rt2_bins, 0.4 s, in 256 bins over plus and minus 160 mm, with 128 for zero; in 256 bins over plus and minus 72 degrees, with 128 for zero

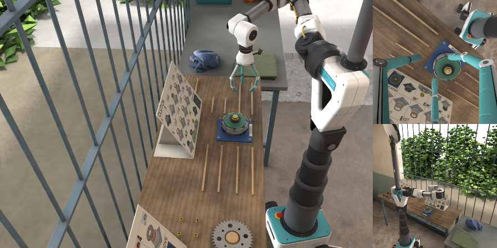R 240 -378 207, 0 0 -100, 19 98 0, 69, tips 0 -41 199, 35 21 199, -35 20 199. Base. Camera 683 931 1257, -9 -72 -68, -98 17 -5

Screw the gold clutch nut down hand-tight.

1 128 128 128 128 128 128 154 128 128 128 128 128 128 128 128 128 128 128 128
